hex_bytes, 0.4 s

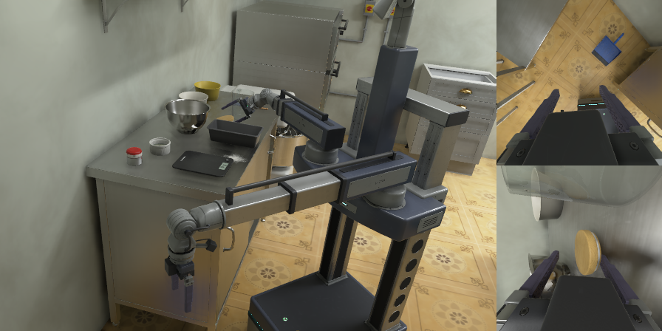R -43 746 1976, -77 58 27, 55 81 -19, 80. L -117 845 835, 0 100 0, -51 0 86, 80. Camera 1702, 4 46 89, 100 -8 0

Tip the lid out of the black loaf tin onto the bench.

7F68B67637BD80B7F100C800800800800800800000
